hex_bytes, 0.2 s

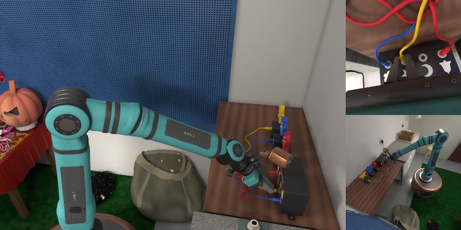R 338 824 712, 71 69 -15, 21 0 98, 12. Base. Camera 873, -2 56 83, 100 3 0

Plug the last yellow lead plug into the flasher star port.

7D17FF83D800800800FF6800800800
